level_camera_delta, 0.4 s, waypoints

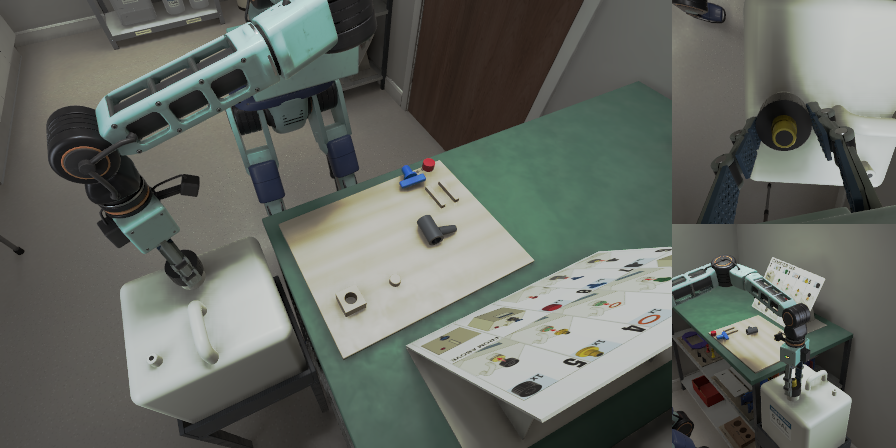R -296 546 308, 0 100 0, 69 0 -72, 56. Base. Camera 597, -3 81 58, 100 3 0

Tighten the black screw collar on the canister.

R501501501500498500518
